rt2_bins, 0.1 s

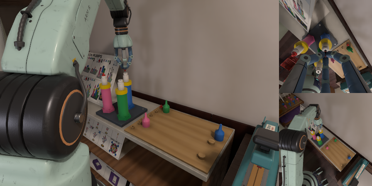R 392 444 243, 0 0 -100, 54 -84 0, 4, tips 0 -10 147, 9 5 147, -9 5 147. Base. Camera -22 -268 448, 52 75 -40, 81 -59 -5

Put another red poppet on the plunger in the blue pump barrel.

0 128 128 126 126 127 128 255 128 128 128 128 128 128 128 128 128 128 128 128
